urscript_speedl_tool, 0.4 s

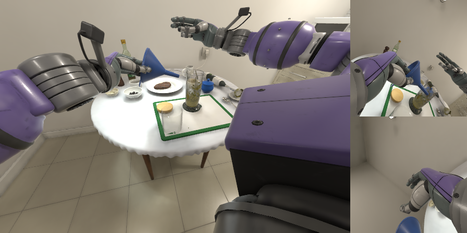R 10 14 508, -95 -7 -31, -29 -18 94, 60, tips 15 9 124, 24 84 126, 6 84 125, -10 40 66. L -90 114 373, 71 35 61, 61 15 -78, 0, tips 15 -40 124, 21 -53 125, 4 -53 125, -12 -57 121. Camera 1157, 0 64 77, 100 0 0

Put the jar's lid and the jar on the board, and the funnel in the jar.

speedl(in_tool([0.000, 0.000, 0.000, 0.00, 0.00, 0.00]), a=5) # right
rq_move(95) # right
set_thumb([0.000, 0.000, 0.000]) # right
set_index([0.000, 0.000, 0.000]) # right
set_middle([0.000, 0.000, 0.000]) # right
set_ring([0.000, 0.000, 0.000]) # right
speedl(in_tool([-0.006, 0.050, 0.024, -0.01, -0.52, 0.61]), a=5) # left
rq_move(255) # left
set_thumb([0.000, 0.000, 0.000]) # left
set_index([0.000, 0.000, 0.000]) # left
set_middle([0.000, 0.000, 0.000]) # left
set_ring([0.000, 0.000, 0.000]) # left
